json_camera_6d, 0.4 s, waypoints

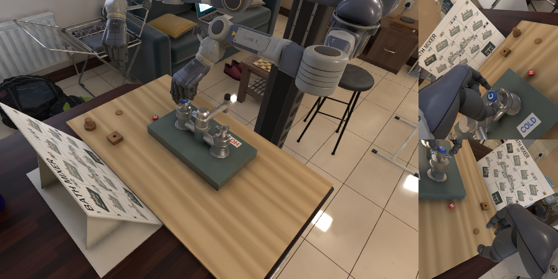R -303 -274 946, -7 69 73, 3 73 -68, 24, tips 15 20 125, 15 74 126, 7 43 74, -10 40 66, -22 39 59. L -80 -132 858, -8 69 72, 85 -33 42, 20, tips 15 -22 125, 15 -71 126, 7 -44 67, -10 -40 59, -22 -41 53. Base. Camera 713, 7 -68 -73
{"right": {"position": [-0.303, -0.274, 0.946], "rotation": [0.997, 0.026, 0.073, 0.031, 0.728, -0.685], "gripper": 0.024, "thumb": [0.015, 0.020, 0.125], "index": [0.015, 0.074, 0.126], "middle": [0.007, 0.043, 0.074], "ring": [-0.010, 0.040, 0.066], "little": [-0.022, 0.039, 0.059]}, "left": {"position": [-0.080, -0.132, 0.858], "rotation": [-0.524, -0.641, 0.561, 0.848, -0.330, 0.415], "gripper": 0.020, "thumb": [0.015, -0.022, 0.125], "index": [0.015, -0.071, 0.126], "middle": [0.007, -0.044, 0.067], "ring": [-0.010, -0.040, 0.059], "little": [-0.022, -0.041, 0.053]}, "base": [0.000, 0.000, 0.000]}

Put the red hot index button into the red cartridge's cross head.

{"right": {"position": [-0.303, -0.274, 0.947], "rotation": [0.997, 0.026, 0.072, 0.031, 0.728, -0.685], "gripper": 0.024, "thumb": [0.015, 0.020, 0.125], "index": [0.015, 0.074, 0.126], "middle": [0.007, 0.044, 0.074], "ring": [-0.010, 0.040, 0.066], "little": [-0.021, 0.040, 0.059]}, "left": {"position": [-0.080, -0.135, 0.855], "rotation": [-0.524, -0.641, 0.561, 0.848, -0.330, 0.415], "gripper": 0.021, "thumb": [0.015, -0.021, 0.125], "index": [0.015, -0.072, 0.126], "middle": [0.007, -0.043, 0.073], "ring": [-0.010, -0.040, 0.064], "little": [-0.021, -0.040, 0.057]}, "base": [0.000, 0.000, 0.000]}
